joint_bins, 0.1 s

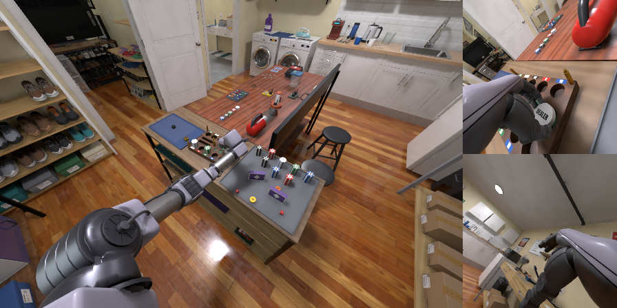R joints -52 32 129 -120 -32 141, 318 -250 189, 88 0 -47, 47 0 88, 96, tips 15 -12 123, 26 105 124, 5 106 125, -16 106 122, -40 102 103. L joints 28 31 62 -7 -79 68, 521 640 60, 0 0 -100, -17 -99 0, 41, tips 14 -18 124, 23 -75 125, 5 -75 125, -12 -43 56, -28 -40 51. Torso joints 547. Base. Head 59 48. Camera 200 68 759, 34 57 -75, 86 -51 0

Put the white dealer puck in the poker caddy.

128 128 128 128 128 128 255 128 128 128 128 128 128 128 128 128 128 128 128 128 128 128 128 128 127 128 129 128 71 128 128 128 128 128 128 128 128 128 128 128 128 128 128 128 128 128 128 128 128 128
